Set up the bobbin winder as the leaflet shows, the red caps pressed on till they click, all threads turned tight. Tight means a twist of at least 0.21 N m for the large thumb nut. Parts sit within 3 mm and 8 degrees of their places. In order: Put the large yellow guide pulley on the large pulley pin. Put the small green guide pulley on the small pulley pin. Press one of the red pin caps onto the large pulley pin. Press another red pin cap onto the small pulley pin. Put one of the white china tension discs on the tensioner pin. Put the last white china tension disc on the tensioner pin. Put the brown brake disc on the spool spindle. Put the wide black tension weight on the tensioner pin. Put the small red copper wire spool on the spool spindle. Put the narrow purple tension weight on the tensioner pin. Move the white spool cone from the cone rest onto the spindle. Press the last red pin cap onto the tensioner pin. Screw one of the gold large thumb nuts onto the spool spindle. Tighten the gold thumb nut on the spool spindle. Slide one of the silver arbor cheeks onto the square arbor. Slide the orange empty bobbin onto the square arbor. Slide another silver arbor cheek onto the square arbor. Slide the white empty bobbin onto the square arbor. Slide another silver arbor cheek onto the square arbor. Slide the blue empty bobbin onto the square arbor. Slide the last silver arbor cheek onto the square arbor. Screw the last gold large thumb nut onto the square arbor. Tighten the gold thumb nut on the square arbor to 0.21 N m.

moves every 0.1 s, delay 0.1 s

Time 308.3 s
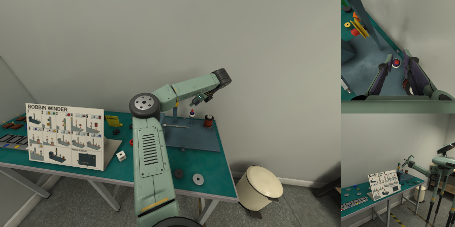C535 R534594404470582548575489566025e476556326

R500501501486495489500
R500500501486495489500
R500500501485496489500
R499500502485495489500
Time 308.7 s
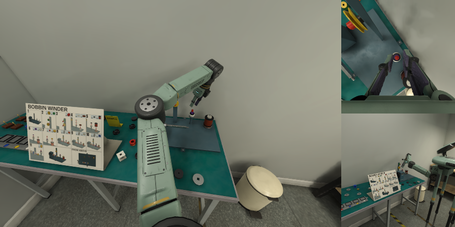C535 R534594405481594528568492573025e480559328

R499500501486495490500
R500501501486495490500
R500503501487496491500
R500507501491498494500
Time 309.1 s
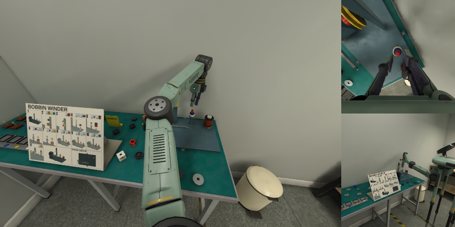C535 R534595405495600506563498578025e487561330

R500510500496499496500
R500508500
R500503500500499500500
hold
